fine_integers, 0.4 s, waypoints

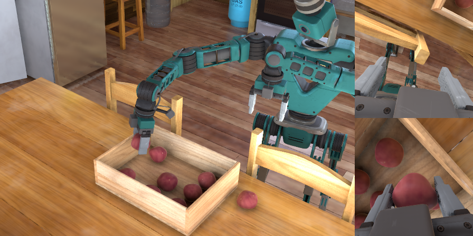R 589 -454 905, 9 -11 -99, -74 -67 0, 70. L 403 -72 1039, 0 0 -100, 0 -100 0, 94. Camera 1755 187 1860, -77 -33 -54, -41 91 3
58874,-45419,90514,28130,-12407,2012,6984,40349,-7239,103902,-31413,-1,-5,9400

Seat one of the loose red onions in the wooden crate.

59486,-44933,87898,28137,-12388,2096,6319,40325,-7245,103925,-31416,3,4,9400
